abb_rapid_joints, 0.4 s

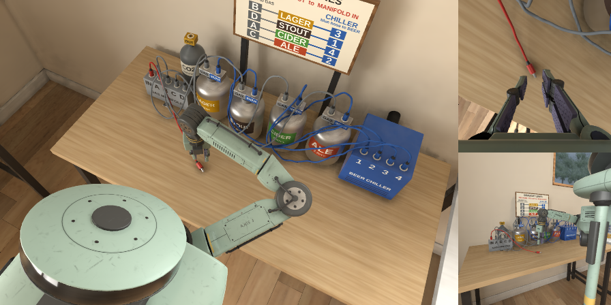R joints 45 99 -71 127 103 -97 -130, 593 128 884, 11 3 -99, 55 -84 3, 28. Torso joints 574. Base. Camera 65 -249 1950, 47 23 -85, 46 -89 1
MoveAbsJ [45.4,99.1,-71.4,126.6,102.7,-96.6,-129.8], vmax, fine, tool0;
g_MoveTo 28.4;
Set_torso [574.1];
Set_base [0.0,0.0,0.0];

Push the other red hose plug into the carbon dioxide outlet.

MoveAbsJ [44.3,97.4,-74.5,123.5,105.1,-98.6,-136.0], vmax, fine, tool0;
